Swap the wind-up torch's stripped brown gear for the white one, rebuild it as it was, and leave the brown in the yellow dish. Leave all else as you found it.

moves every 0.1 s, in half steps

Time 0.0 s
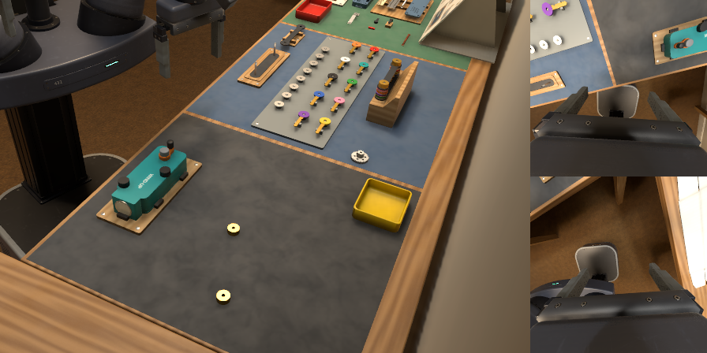C540 R391612450500600500430500429110e329538496 L474630477500600500430500428110e456548550

R499498502 L501498503
B504499496
B514497486
B527493473
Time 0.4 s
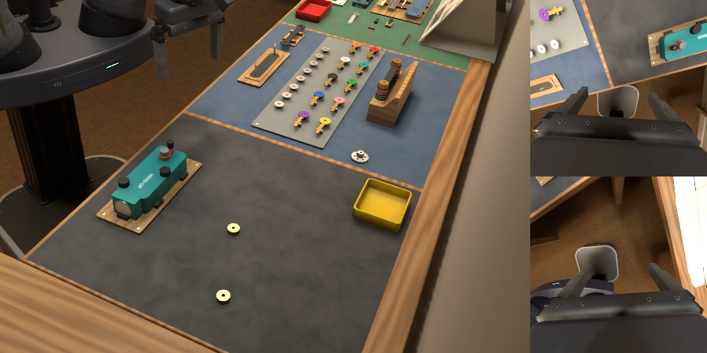C540 R389611447500600500428500430110e329538495 L474629471500600500428500430110e457549546

B539489460
B549485449
B556483442
L498500499 B559482439
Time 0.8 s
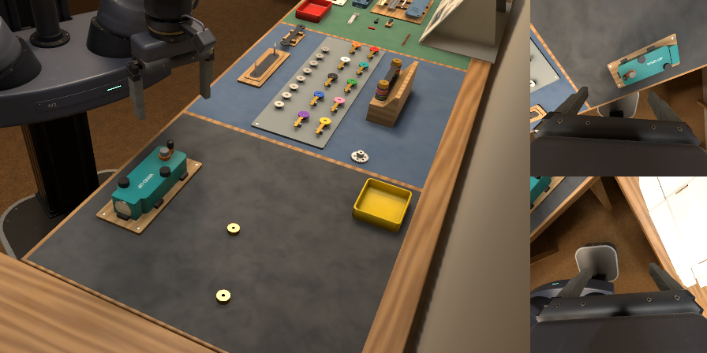C540 R382612426500600500418500442110e330538484 L469630437500600500418500442110e464549517

B560482438
B555483443
B550485448
B541488458
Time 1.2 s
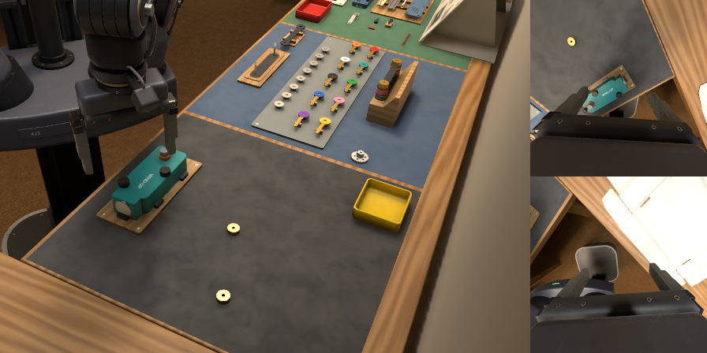C540 R372612408500600501411500455110e328538471 L460630406500600500411500455110e467548481

B528493471
B515496484
R503498507
hold
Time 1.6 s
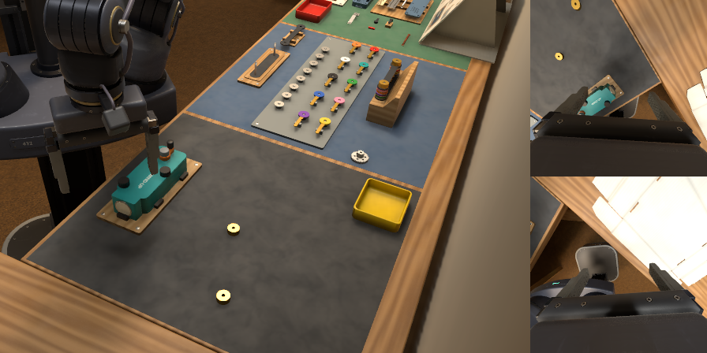C540 R368612402500600500408500460110e327538467 L455630395500600500408500460110e466548469

hold
hold
hold
hold
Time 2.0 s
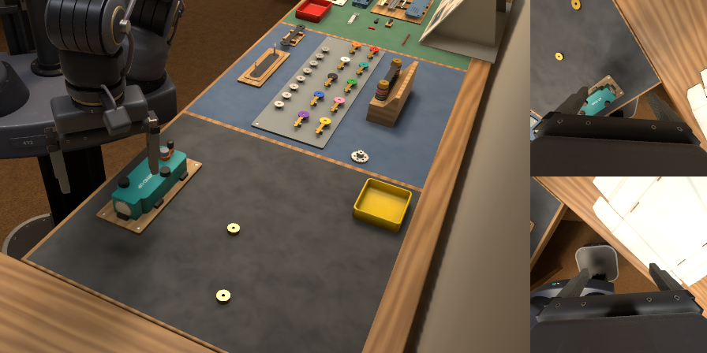C540 R368612402500600500408500460110e328538467 L455630395500600500408500460110e466549469

hold
E503501
E521505
E551512
E583519
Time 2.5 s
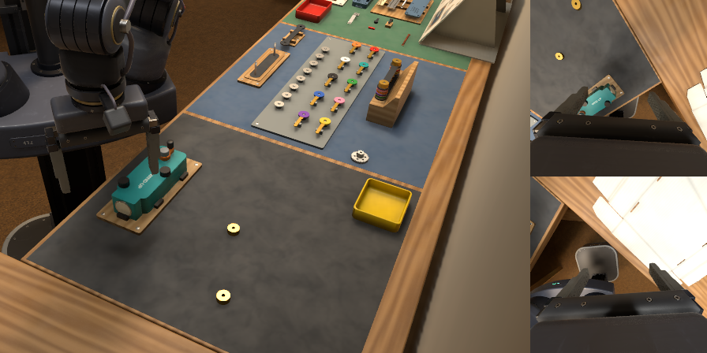C540 R368612402500600500408500460110e328538467 L455630395500600500408500460110e466548469

E603524
E605525
E585520
E553513
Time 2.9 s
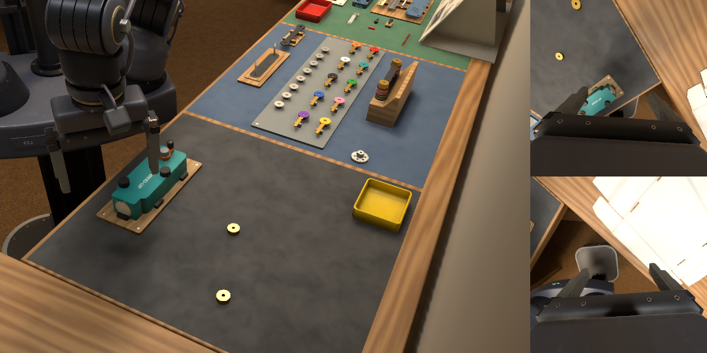C540 R368612402500600500408500460110e328538467 L455630395500600500408500460110e466548469

hold
hold
hold
hold
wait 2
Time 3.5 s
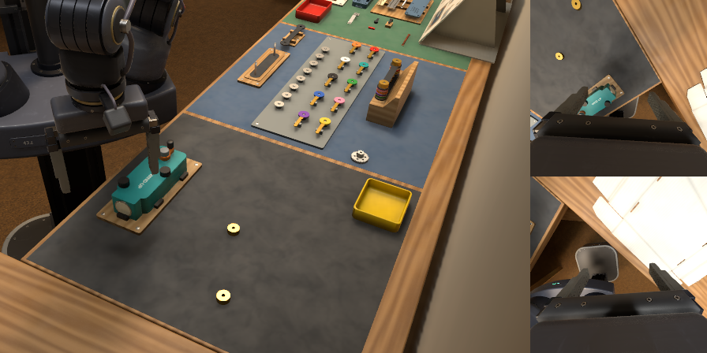C540 R368612402500600500408500460110e328538467 L455630395500600500408500460110e466548469

R528504509500516500500 L525498517500508500460
R559510515500532500500 L550498535500516500460
R586514520500544500500 L574498548500522500460
R596516521500550500500 L581500552500526500500
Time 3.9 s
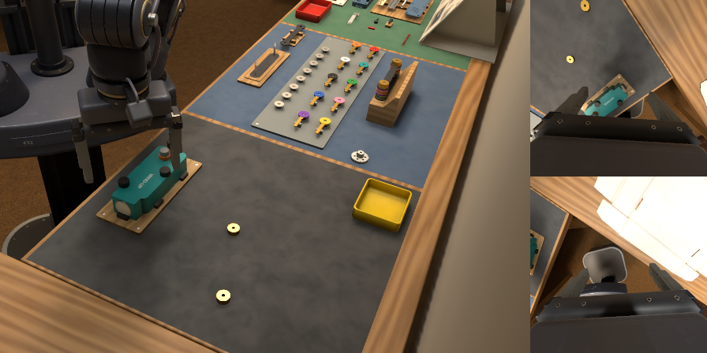C540 R376613403500600501403500474110e331537463 L462630399500600500406500467110e471546475

R599518524500552500500 L585500556500528500460
R601518524499554499500 L587498558500528500460
R597516523499554499500 L584498558500528500460
R599516521499554499500 L584498558500528500463
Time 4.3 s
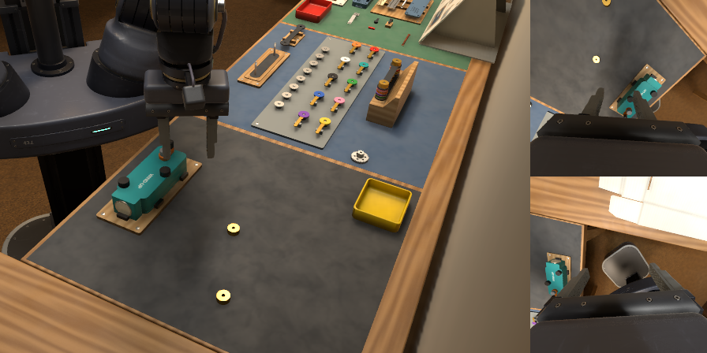C540 R400618408500600500402500518110e341537454 L483630412500600500401500490045e479544486

R599516521500554497500 L585498556500528500500
R597518523500554497500 L584498555501528499500
R597518523500556500500 L585500556501528499500
R597518523500554500500 L584500555500528500500
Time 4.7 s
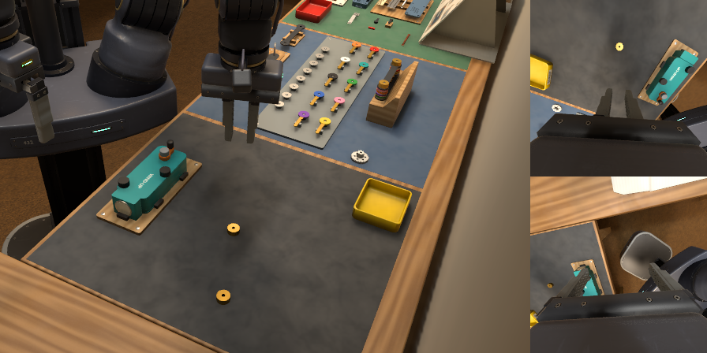C540 R421622413500600500416500555110e356537447 L501630424500600500401500510023e485543495

R597518523500554497500 L584498555500528500500
R599518521500554497500 L584498558500528500500
R596516521499554499500 L581498555499528499500
R596518521500554500500 L576498549500526497500
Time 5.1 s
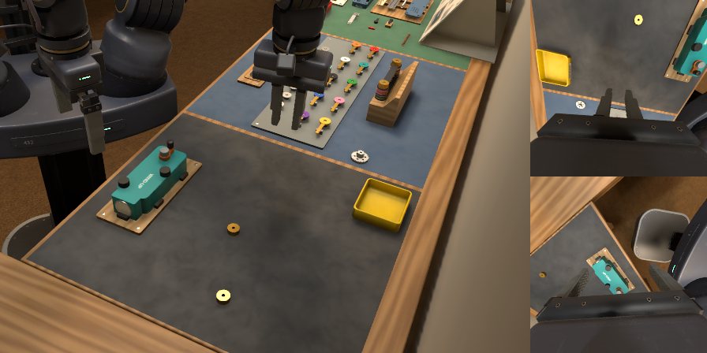C540 R442626417500600500444500583110e374540445 L519630435499600500405500530023e488543502

R596518521500552500500 L562498541501520499500
R586516520499548499500 L539498529500514500500
R569512517499540499500 L518498516500508500500
R545508512500528497500
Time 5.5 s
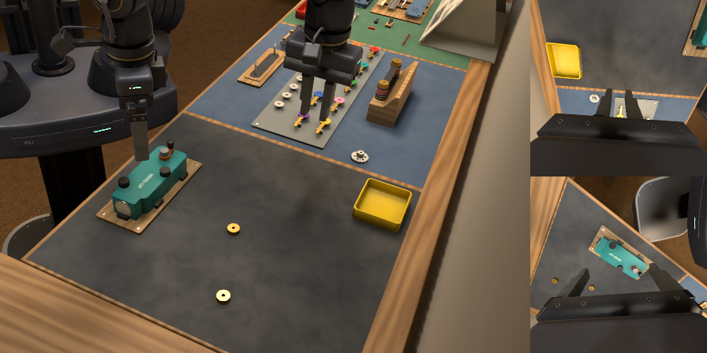C540 R461630421499600500476500597110e391545447 L529630442500600500409500541023e490544505

R521504505500514497500 L497498500
R507500502
hold
hold
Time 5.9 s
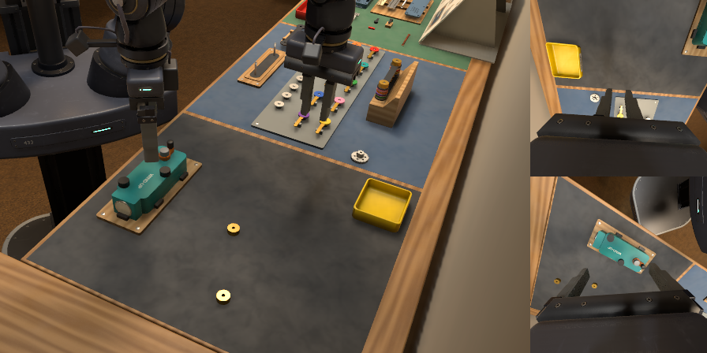C540 R464630422500600500482500598110e394546447 L529630442500600500409500541023e490544504

R496498501
hold
L496498501
L493496501
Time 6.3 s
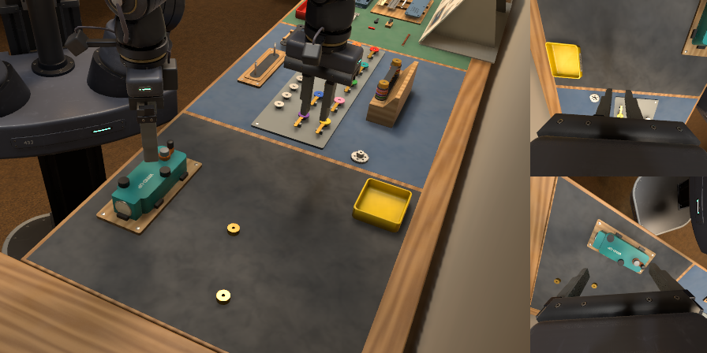C540 R464630422500600500482500598110e394546447 L529630442500600500409500541023e490544504

hold
hold
L499498501
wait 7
R496498501
hold
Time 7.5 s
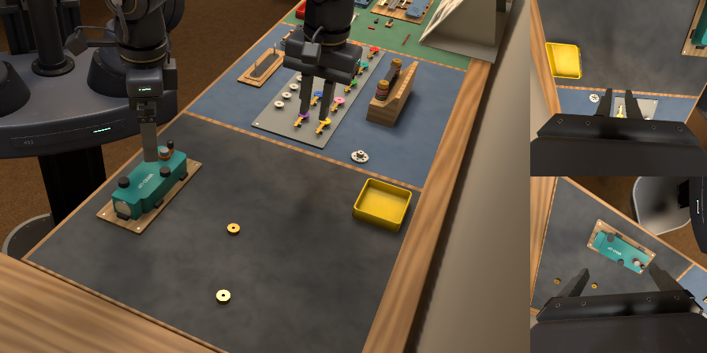C540 R464630422500600500482500598110e394546447 L529630442500600500409500541023e490544505

R496496501
hold
hold
hold
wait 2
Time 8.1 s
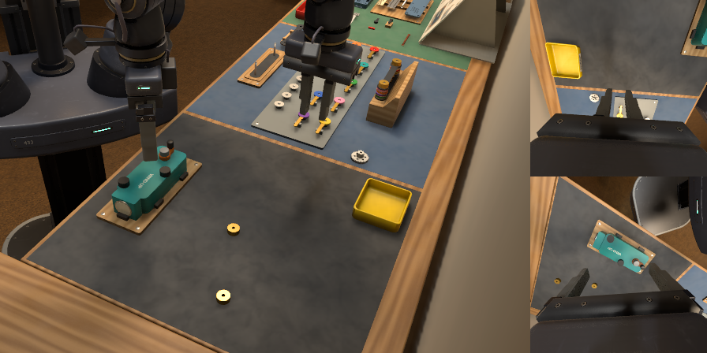C540 R464630422500600500482500598110e393546447 L529630442500600500409500541023e490544505

R482518493500500500460
R466538483500500500460
R454550475500500500460
R451556475500500500460
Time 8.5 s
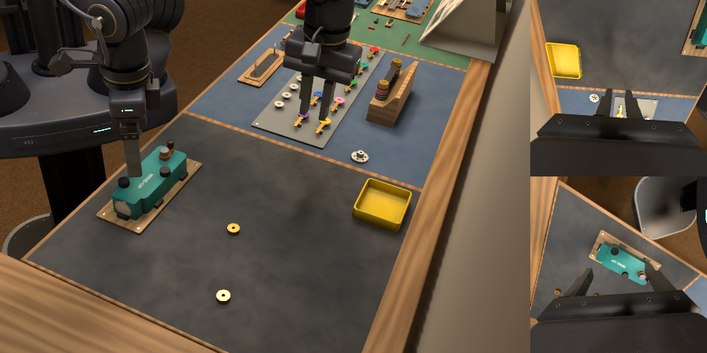C540 R458637418500600500482500598094e391546445 L529630442500600500409500541023e490544505

R463552482500500500460
R479546490500500500460
R490542496500500500460
R494536500500500500473
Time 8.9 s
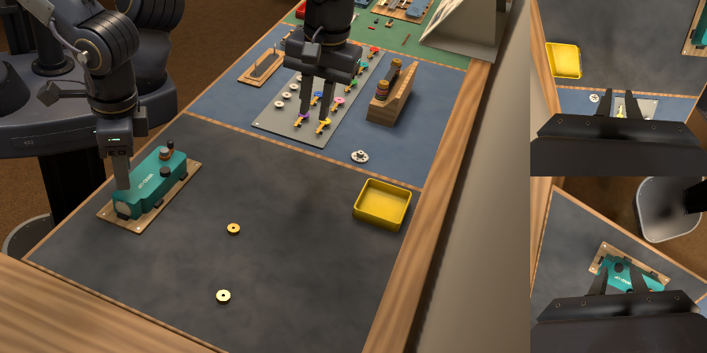C540 R453648415500600500482500598031e392547442 L529630442500600500409500541023e490544505

R497522503
hold
hold
R497498500499500499482
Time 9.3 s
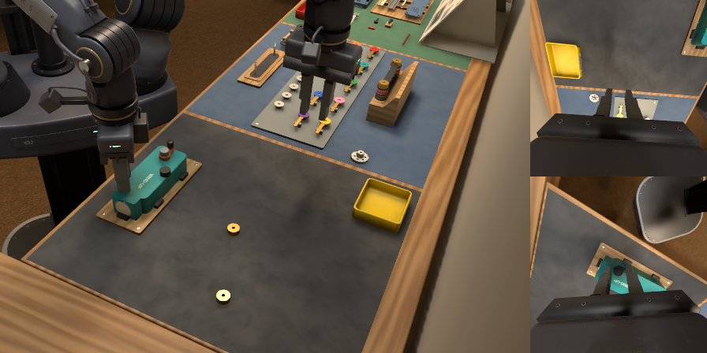C540 R453650416500600500482500598019e393548442 L529630442500600500409500541023e490544505

hold
hold
hold
R499498501500492500500
R499498501500452500500
